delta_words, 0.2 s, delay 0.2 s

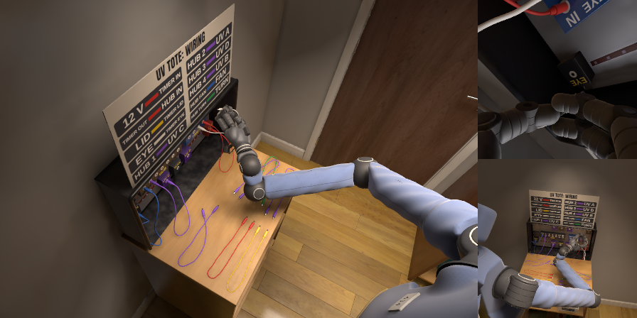R 14 852 893, -33 -11 94, -70 -64 -32, 0, tips 0 -9 159, 15 3 159, -15 4 160. Base. Camera 1132, 5 79 61, 100 -7 0

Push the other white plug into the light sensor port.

R left 20 up 8 away 61 tipnear 2 cw 5 tipright 1 open 1t500503498i500499499m500498499 B500500500
